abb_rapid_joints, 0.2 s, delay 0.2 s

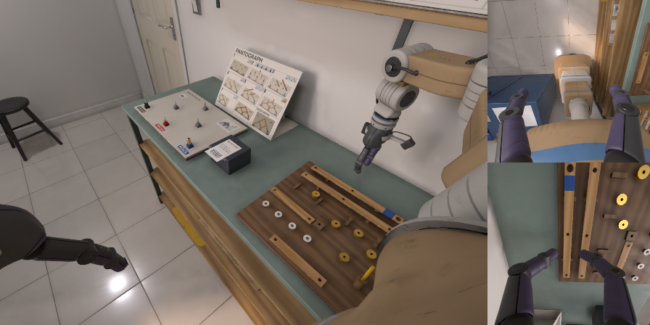R joints 102 83 -112 62 -81 6 -22, 253 -677 141, 0 0 -100, -3 100 0, 33, tips 0 -25 146, 0 25 147. L joints 127 2 -89 105 -82 36 -74, 281 48 351, -1 0 -100, 0 -100 0, 126, tips 0 75 146, 0 -74 147. Torso joints 581. Base. Head -40 42. Camera 80 -58 637, 57 -48 -67, -64 -77 0
T_ROB_R: MoveAbsJ [102.3,83.5,-112.4,62.4,-81.0,5.7,-22.4], vmax, fine, tool0;
T_ROB_R: g_MoveTo 33.3;
T_ROB_R: Set_thumb [0.0,-25.4,146.1];
T_ROB_R: Set_index [0.0,24.6,146.8];
T_ROB_L: MoveAbsJ [127.3,1.9,-88.8,104.6,-81.7,36.5,-74.2], vmax, fine, tool0;
T_ROB_L: g_MoveTo 126.1;
T_ROB_L: Set_thumb [0.0,74.5,146.0];
T_ROB_L: Set_index [0.0,-74.0,146.6];
Set_torso [581.0];
Set_base [0.0,0.0,0.0];
Set_head [-40.1,42.1];

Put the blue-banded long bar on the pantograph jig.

T_ROB_R: MoveAbsJ [95.2,82.2,-114.3,61.7,-72.8,9.3,-20.6], vmax, fine, tool0;
T_ROB_R: g_MoveTo 33.6;
T_ROB_R: Set_thumb [0.0,-26.0,146.6];
T_ROB_R: Set_index [0.0,24.9,146.9];
T_ROB_L: MoveAbsJ [127.3,1.9,-88.9,104.4,-81.7,36.5,-74.3], vmax, fine, tool0;
Set_base [0.3,0.1,0.0];
Set_head [-40.0,42.1];
